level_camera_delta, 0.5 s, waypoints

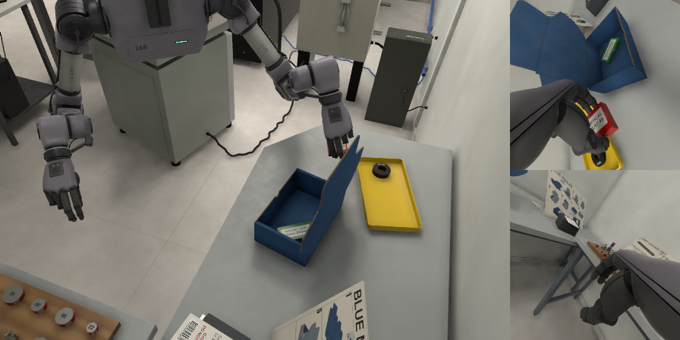R -462 813 652, 12 94 -31, 30 -33 -89, 54, tips 15 12 124, 24 81 125, 5 81 125, -11 40 66, -27 37 59. L 249 762 857, 37 92 15, 1 -17 99, 51, tips 15 -13 124, 23 -79 125, 5 -79 125, -12 -43 56, -28 -40 51. Base. Camera 1695, 1 71 70, 100 -1 0

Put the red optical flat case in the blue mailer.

R500500500500500500499t500500500i500500500m500500500r500500500l500500500 L417510422476471512485t501485498i499508499m500508498r500500500l500501500 B500500500
